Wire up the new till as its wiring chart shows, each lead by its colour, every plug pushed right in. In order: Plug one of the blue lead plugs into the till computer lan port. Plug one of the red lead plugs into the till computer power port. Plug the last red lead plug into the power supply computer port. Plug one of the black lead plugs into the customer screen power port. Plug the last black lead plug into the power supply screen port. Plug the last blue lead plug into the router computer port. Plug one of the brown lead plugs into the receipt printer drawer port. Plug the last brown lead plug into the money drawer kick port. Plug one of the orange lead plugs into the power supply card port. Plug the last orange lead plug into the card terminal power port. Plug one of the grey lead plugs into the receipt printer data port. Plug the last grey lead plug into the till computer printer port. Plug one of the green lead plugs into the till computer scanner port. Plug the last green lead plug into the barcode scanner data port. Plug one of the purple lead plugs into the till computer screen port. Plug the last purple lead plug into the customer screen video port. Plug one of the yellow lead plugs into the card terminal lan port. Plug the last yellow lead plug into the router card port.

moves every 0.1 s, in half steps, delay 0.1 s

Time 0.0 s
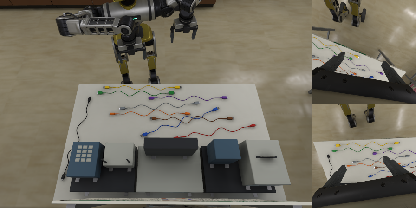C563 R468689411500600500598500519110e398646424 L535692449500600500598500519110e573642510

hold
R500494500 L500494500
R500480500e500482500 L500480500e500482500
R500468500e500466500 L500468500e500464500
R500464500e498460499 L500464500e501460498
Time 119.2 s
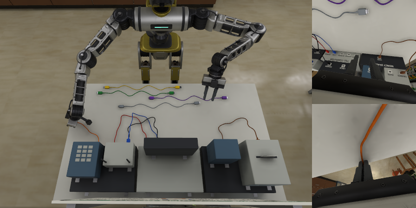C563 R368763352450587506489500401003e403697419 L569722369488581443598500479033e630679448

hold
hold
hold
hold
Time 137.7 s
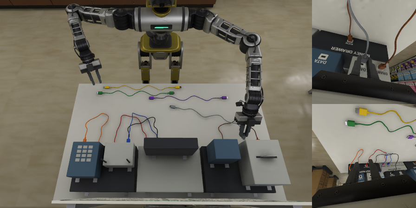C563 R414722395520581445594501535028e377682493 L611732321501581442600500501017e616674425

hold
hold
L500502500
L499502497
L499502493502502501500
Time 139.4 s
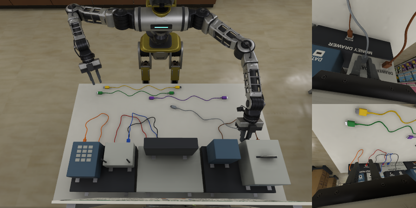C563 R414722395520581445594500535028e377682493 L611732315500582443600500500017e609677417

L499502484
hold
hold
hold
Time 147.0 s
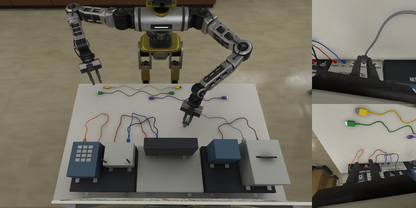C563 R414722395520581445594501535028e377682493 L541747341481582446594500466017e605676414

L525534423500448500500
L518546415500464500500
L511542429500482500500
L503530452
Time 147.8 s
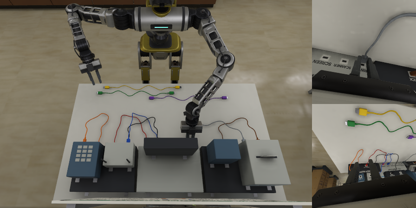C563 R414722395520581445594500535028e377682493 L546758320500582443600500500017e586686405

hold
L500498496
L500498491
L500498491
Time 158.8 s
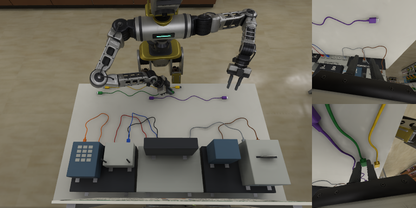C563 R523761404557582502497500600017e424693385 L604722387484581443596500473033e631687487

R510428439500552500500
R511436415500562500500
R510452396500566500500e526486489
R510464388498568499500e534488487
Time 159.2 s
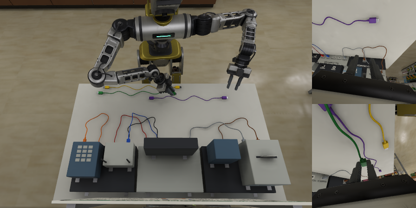C563 R524747394555582485526500597017e425690384 L604722387484581443596500473033e631687487

R509470385498568499500e541492486
R513480385500568500500e553500485
R518488385500568500500e567502485
R521502389498566499500e576506488
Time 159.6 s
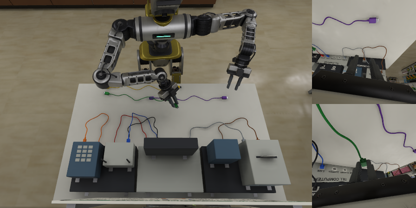C563 R527739366538582458574500567017e434688381 L604722387484581443596500473033e631687487

R520518393497566501500e585514493
R514538397499566502500e589522499
R510554399498562499500e589530507
R505562401498544499500e573530512
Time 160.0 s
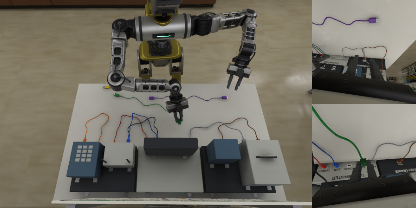C563 R531742343513582444597500523017e452691379 L604722387484581443596500473033e631687487

R501560408498522499500e557524512
R498548427498508499500e539520512
R499534450
R500518475
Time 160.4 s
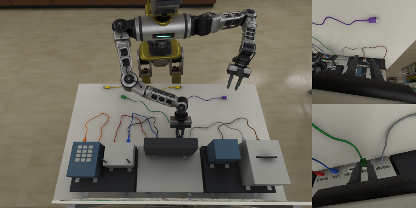C563 R531754323500582443600500500017e465696381 L604722387484581443596500473033e631687487

hold
R500502500
hold
hold
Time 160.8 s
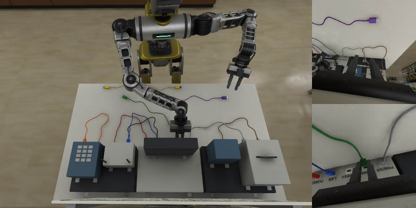C563 R531756320500582442600500500017e467697382 L604722387484581443596500473033e631687487

hold
R501500498
R501500494
R500500491502500501500
R498500490
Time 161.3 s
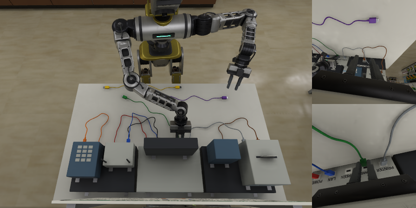C563 R531756319500582442600500501017e467697382 L604722387484581443596500473033e631687487

R498498490
R498498490
R499500488
R501500489
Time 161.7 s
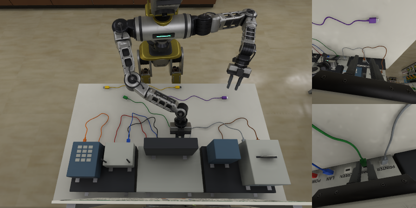C563 R531756317500582443600500501017e468697383 L604722387484581443596500473033e631687487

R500500491497500501500
R500500491
R500500487
R499500484
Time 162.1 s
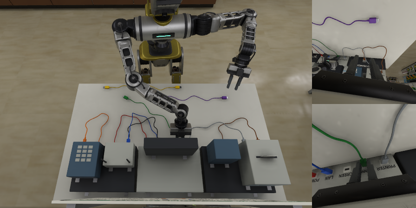C563 R531756316499582443600501500017e470697383 L604722387484581443596500473033e631687487

R501502480496500498500
R501500480
R501500480
hold
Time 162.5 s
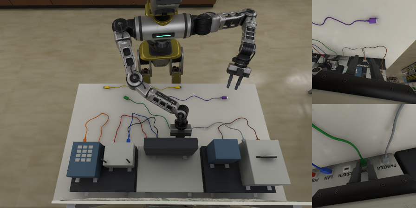C563 R531756314499582443600501500017e471697383 L604722387484581443596500473033e631687487

hold
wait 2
R501500485494500499500
R502500483492500498500
hold
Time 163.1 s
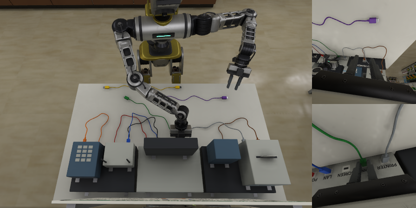C563 R531756314499582443600501500017e472697383 L604722387484581443596500473033e631687487

hold
R501500489
R502500496495498497516 L497502496
R501500498 L478504486500508500500
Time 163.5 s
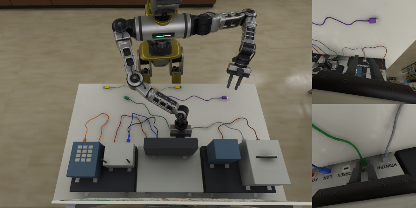C563 R531756314499581442600501500017e471697383 L604722387484581443596500473033e631687487

R501498503 L452508475500518500500
R500482518 L424510460500526500500
R498462538 L400512449500534500500
R496442563500496500500e449468482 L386514446500538500500
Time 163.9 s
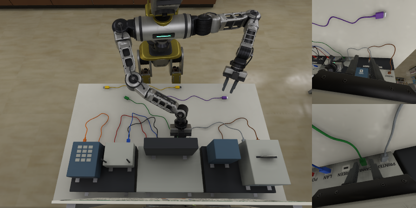C563 R531756314501580440600500500033e469697382 L597723383479581445594500465033e635683478

R486432581499492502500 L380516450500540500500
R447442578499488502500 L375516459500542500500
R409460565502488501500 L372518468500542500500e475462369
R384472552502488501500 L369518478500542500500
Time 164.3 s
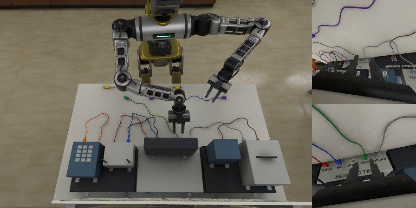C563 R526742331504579439600500506033e454691379 L569727371463581455577500436033e636674450

R380476547502488501500e362480522 L369516487500542500500
R375480547502488501500e362480538 L368516498500542500500
R375482547502488501500e365480553 L368516505500540500500
R376480545502488501500e369478568 L368516505499540502500
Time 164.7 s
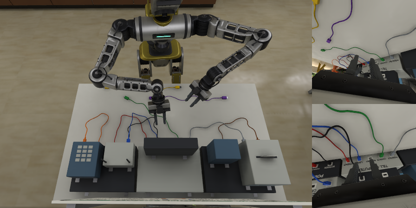C563 R501736341510580440599500516033e424687383 L540731368451582469554500416033e625669423

R376480545502488501500e370478587 L368518505499542502500
R376480545502486501500e381478605 L369518508500542500500
R376478545502486501500e386478625 L370516510500540500500
R376478545502488501500e404480639 L373516518500540500500
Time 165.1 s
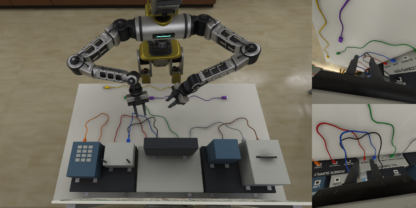C563 R478732350514580442597500524033e397682402 L515734369444581484529501404033e607670402

R376478545499488502500e418480655 L374516528500542500500
R376480545500488500500 L376516538499542502500
R378480546502488501500 L380516547497542501500
R384480543502488501500 L382516555498540499500e385526478
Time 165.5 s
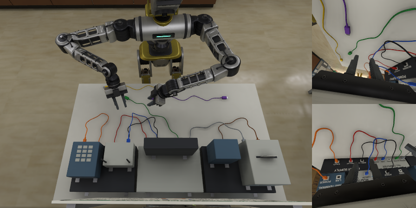C563 R451728360520580443594500533033e379678435 L487738374442582502498501400033e583676390

R394482539500488500500 L387518560500540500500
R416486530500492500500 L403530555500540500500
R444490520499494502500 L421544546499536502500
R472496510 L451550528499528502500
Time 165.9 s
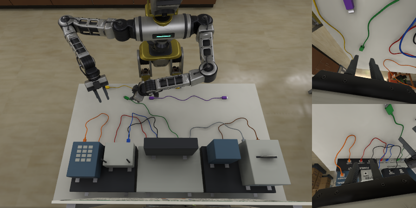C563 R425723370525580446591500541033e377676463 L460743387447582522464501407033e559684387

L479546514500518500500
L495528504500508500500
L499510502
hold
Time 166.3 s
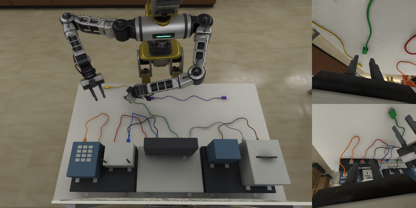C563 R422723371525580446590500543033e378676466 L453752392450582530450501413033e549693390

hold
hold
L494522503498500499500e487502502
L484542509498498499500
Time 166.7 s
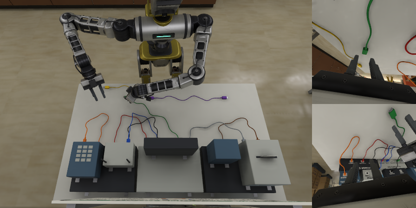C563 R422723371525580446590501543033e378676466 L453752392450582529450501413033e549693390

L484546509
L490540506
L496524503
hold
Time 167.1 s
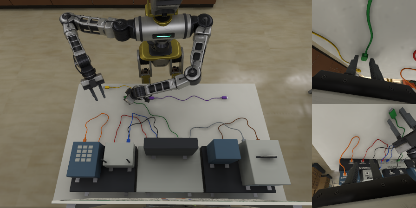C563 R422723371525580446591501543033e378676466 L450761393450582528451500413033e545697391

hold
L500500500500498500467
hold
hold
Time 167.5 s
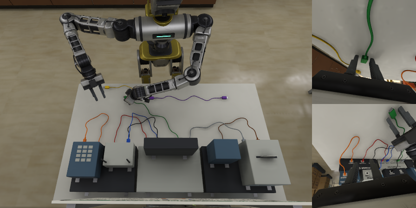C563 R422723371525580446590501543033e378676466 L450762394450582528451500413025e545698392

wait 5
L499500502
hold
hold
hold
L504476497500498500500
L512450495500490500500
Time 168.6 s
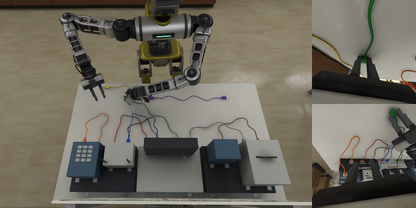C563 R422723371525580446591501543033e378676466 L450762394450582528452500413017e545697392

L533428481498474499500e552436478
Re500508500 L554414470499460502500e576414477
L576416459502452501500e594406484
L591428453502448501500
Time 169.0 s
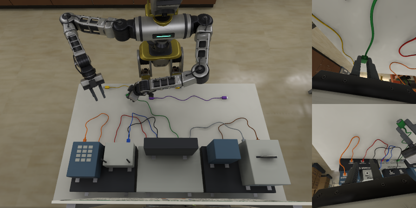C563 R422723371525580446590500543033e378677466 L456748390446582517468499405017e556685387

L600436449502448501500
L603442446502448501500
L609454444501446498500
L612466442501446498500e589450536
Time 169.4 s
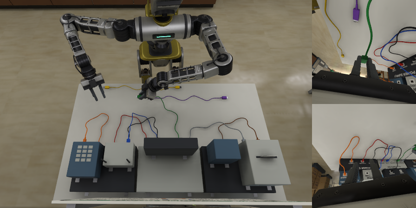C563 R422723371525580446590500543033e378678466 L475735381442581498502499400017e578668389

L617478442500446500500e587466541
L620488441500446500500e583482544
L620498439501448498500e574492544
L620500439501448498500e570502544
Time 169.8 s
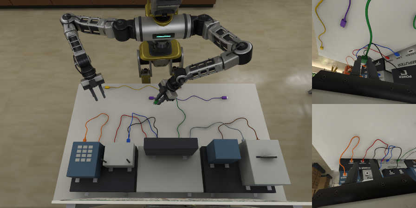C563 R422723371525580446590500543033e378677466 L503728367448581473546499411017e597660398

L621500442500448500500e566506546
L623502443500448500500e557504546
L623502443500448500500e547506543
L623502443500446500500e540508539
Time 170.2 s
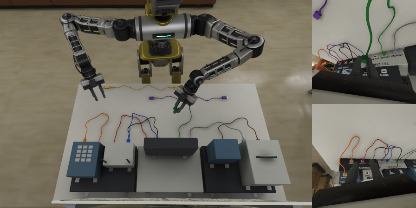C563 R422723371525580446590501543033e378677466 L529728354462581456576500435017e611661408

L625502444500446500500e532510533
L625502444500448500500e524510527
L624504446500448500500e518508521
L619506443500450500500e509510509
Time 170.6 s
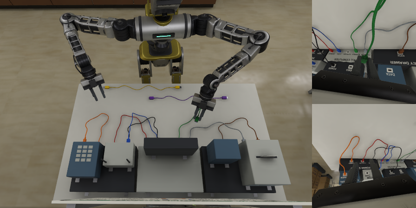C563 R422722371525580446590501543033e378677466 L556728342482582445595501470017e619662416

L590510428501462498500e491508486
L557518417501478498500e472510463
L526518425498490499500e469510461
L507514445
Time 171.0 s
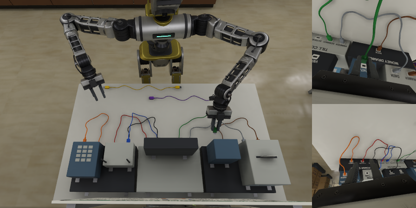C563 R422723371525580446591501543033e378677466 L576731327499582443600500498017e618665414

L497506471
L496502491
hold
hold
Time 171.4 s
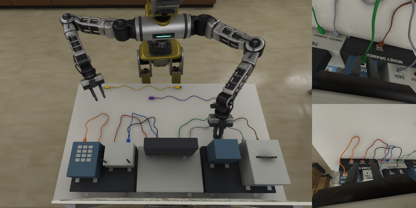C563 R422723371525580446591501543033e378677466 L577733319500581442600500500017e614666409

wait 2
L500500496
L502498492503500499500
L503498490
L501498489500498500500
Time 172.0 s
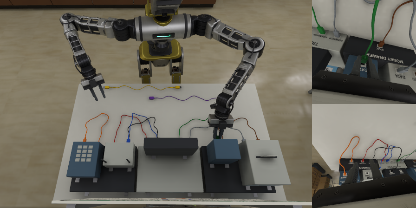C563 R422723371525580446591501543033e378677466 L577732318499582443600500499017e613666409

L501500489
L501500489
L499500488
L499500488498500499500
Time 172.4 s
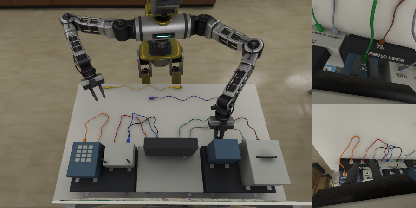C563 R422723371525580446591501543033e378677466 L578732316500582443600500500017e612666408

L499500486
L500500482
L500500479
L500500479
